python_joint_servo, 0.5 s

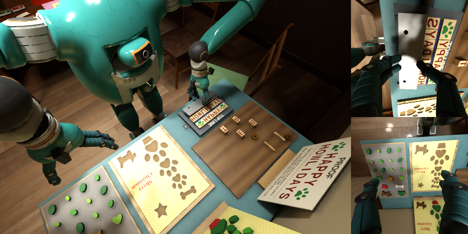R joints 114 91 -90 121 111 -86 -38, 372 -289 265, 0 0 -100, 0 100 0, 126, tips 0 -75 146, 12 74 147, -12 74 147. L joints 93 67 -103 141 -119 66 101, 311 183 56, 17 -1 -99, 99 0 17, 31, tips 0 23 145, 12 -25 146, -12 -25 146. Torso joints 476. Base. Camera 617 -188 664, -43 32 -85, 63 78 -3
right.servo_j([1.987, 1.580, -1.579, 2.115, 1.938, -1.498, -0.661])
right.gripper.move(0.126)
right.move_thumb(0.000, -0.075, 0.146)
right.move_index(0.012, 0.074, 0.147)
right.move_middle(-0.012, 0.074, 0.147)
left.servo_j([1.623, 1.167, -1.802, 2.464, -2.084, 1.155, 1.763])
left.gripper.move(0.031)
left.move_thumb(0.000, 0.023, 0.145)
left.move_index(0.012, -0.025, 0.146)
left.move_middle(-0.012, -0.025, 0.146)
torso.move(0.476)
base.move(0.000, 0.000, 0.000)

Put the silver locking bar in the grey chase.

left.servo_j([1.609, 1.160, -1.805, 2.459, -2.100, 1.155, 1.768])
left.gripper.move(0.017)
left.move_thumb(0.000, 0.003, 0.137)
left.move_index(0.012, -0.009, 0.141)
left.move_middle(-0.012, -0.009, 0.141)
